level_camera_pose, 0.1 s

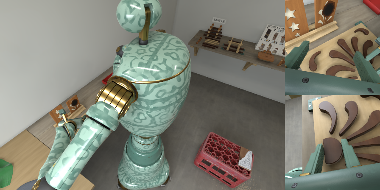R -242 831 577, -39 66 -64, -85 1 53, 36. L -369 737 529, -19 58 80, 97 0 23, 90. Base. Camera 1667, 2 71 71, 100 -3 0
R439708394461566436415501553036 L408684382481558580597500523090 B500500500

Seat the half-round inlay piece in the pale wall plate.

R439710394461566436415501553025
